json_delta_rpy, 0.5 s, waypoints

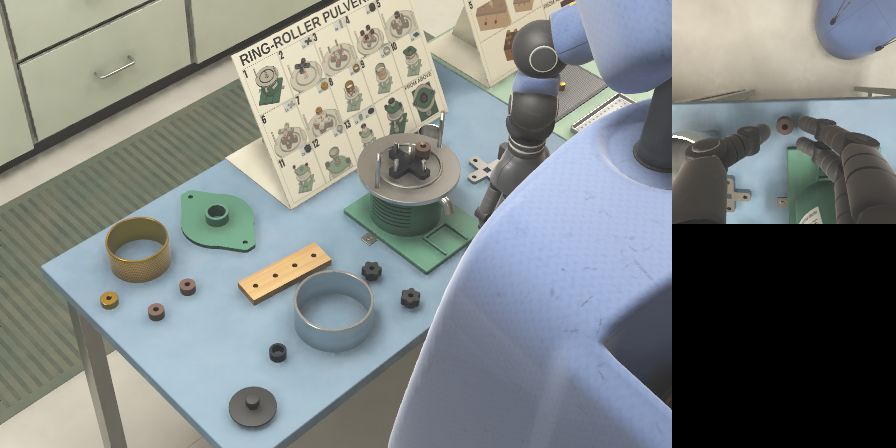R 558 -428 50, 0 0 -100, -5 100 0, 34, tips 0 -29 177, 15 27 178, -15 28 178. Base. Camera -312 582 1360, 57 -41 -71, -58 -82 1

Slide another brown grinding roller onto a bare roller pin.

{"arm": {"position": {"x": 1.2, "y": -1.4, "z": -25.3}, "rotation": {"roll": 0.2, "pitch": 0.0, "yaw": 0.4}, "thumb": {"thumb_x": 0.0, "thumb_y": -0.1, "thumb_z": 0.0}, "index": {"index_x": 0.0, "index_y": 0.0, "index_z": -0.1}, "middle": {"middle_x": 0.0, "middle_y": 0.1, "middle_z": -0.1}}}
